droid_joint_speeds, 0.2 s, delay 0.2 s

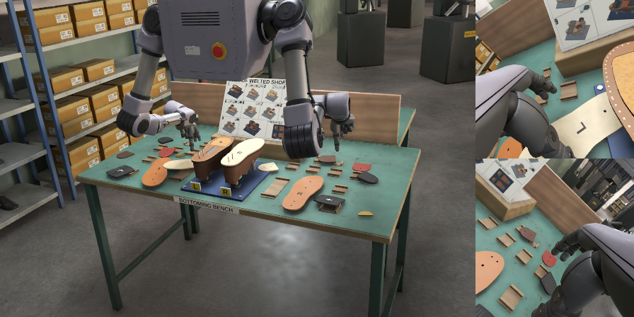R joints -38 15 135 10 -50 0, 306 -290 220, 16 0 -99, 97 18 16, 83, tips 15 -2 125, 25 96 126, 5 96 125, -11 40 66, -27 38 59. L joints -22 18 104 4 -44 34, 367 376 105, 6 -12 -99, -94 -35 -2, 96, tips 15 10 124, 26 -103 125, 5 -104 126, -11 -40 66, -27 -37 60. Torso joints 662. Base. Camera -1195 -690 837, 80 44 -40, 45 -89 -7

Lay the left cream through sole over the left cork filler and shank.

[-0.01, 0.00, 0.00, 0.00, 0.00, 0.00, 0.13, 0.000, 0.000, 0.000, 0.000, 0.000, 0.000, 0.000, 0.000, 0.000, 0.000, 0.000, 0.000, 0.000, 0.000, 0.000, 0.06, -0.07, -0.28, -0.33, 0.12, 0.37, 0.00, 0.000, 0.000, 0.000, 0.000, 0.000, 0.000, 0.000, 0.000, 0.000, 0.000, 0.000, 0.000, 0.000, 0.000, 0.000, 0.000, 0.000, 0.000, 0.00]
